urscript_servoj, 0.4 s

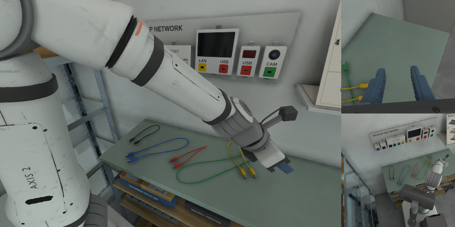R joints 37 0 129 114 -12 79, 442 -339 225, 45 -58 -68, -81 -58 -4, 37. Torso joints 470. Base. Camera 44 -264 549, 72 50 -49, 55 -83 -4
servoj([0.6421, 0.0063, 2.2435, 1.9958, -0.2117, 1.3807])
rq_move(169)
set_torso([0.470])
set_base([0.000, 0.000, 0.0000])

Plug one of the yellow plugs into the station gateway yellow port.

servoj([0.3926, 0.2397, 2.0423, 2.0704, -0.6677, 1.7926])
